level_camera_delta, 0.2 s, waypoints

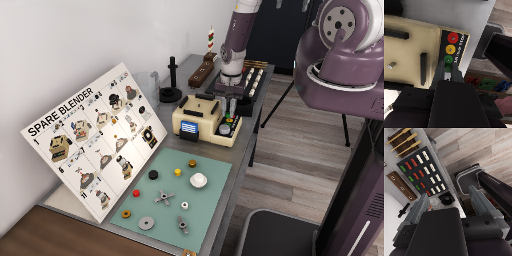R 398 262 1195, 0 100 1, 82 0 -58, 94. L 125 536 835, 0 100 -1, 94 0 -35, 18. Base. Camera 632, 0 58 81, 100 1 0

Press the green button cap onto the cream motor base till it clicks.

R500500500 L501506500500500500482 B500500500
